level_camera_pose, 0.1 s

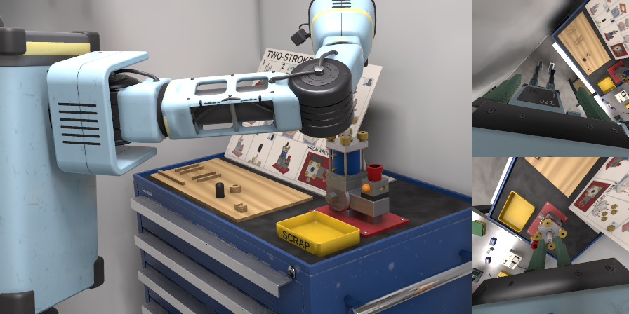R 189 333 1393, 0 100 0, 11 0 99, 19. L -305 80 1588, 0 100 0, 93 0 -38, 110. Base. Camera 558, -2 29 96, 100 6 0
R547583598500600500511500599019 L424520647500600500593500462110 B500500500

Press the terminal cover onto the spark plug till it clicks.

R544580600500600500502500600019
